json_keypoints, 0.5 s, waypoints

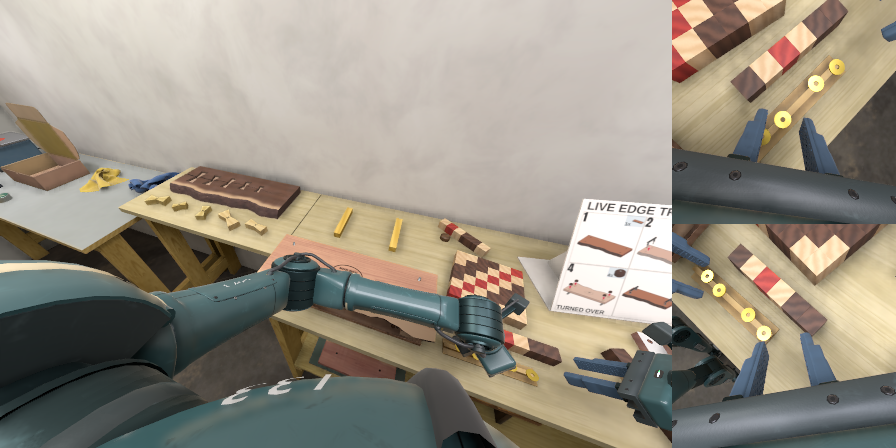R 410 -352 77, 31 45 -84, 82 -57 -1, 37. L 398 -189 58, 30 -39 -87, -82 -57 -3, 37. Base. Camera 107 32 576, 70 28 -66, 38 -93 0
{"right": {"points": [373.3, -405.6, 178.1, 386.7, -335.2, 77.6, 433.6, -368.1, 77.1]}, "left": {"points": [361.8, -142.7, 162.4, 374.2, -205.9, 57.2, 421.2, -173.0, 58.6]}, "base": [0.0, 0.0, 0.000]}

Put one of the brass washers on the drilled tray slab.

{"right": {"points": [373.9, -405.5, 178.8, 387.4, -335.1, 78.4, 434.1, -368.2, 77.8]}, "left": {"points": [362.9, -144.7, 149.8, 375.3, -208.1, 44.7, 422.3, -175.3, 46.1]}, "base": [0.1, 0.1, 0.000]}
